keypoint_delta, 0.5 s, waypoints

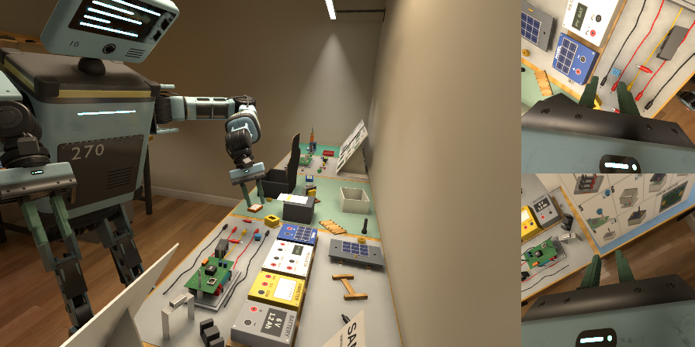R -346 262 460, 44 83 -35, -56 -5 -83, 27. L 1 369 908, 31 93 -21, -95 32 2, 35. Base. Camera 505, 1 29 96, 100 -5 0

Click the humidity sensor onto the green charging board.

R500500500 L551571465423500559427536541 B500500500
